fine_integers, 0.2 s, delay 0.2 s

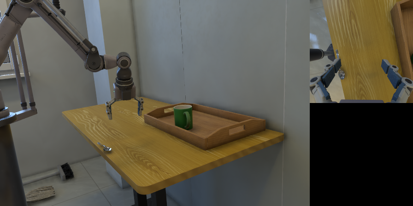R 386 259 829, -20 27 -94, 85 52 -3, 106. Camera 773 -634 1078, -27 94 -21, 96 26 -9
38631,25857,82910,-13863,-24555,-2039,10600

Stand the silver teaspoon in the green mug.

31437,21179,80954,-11388,-25525,-1243,10600
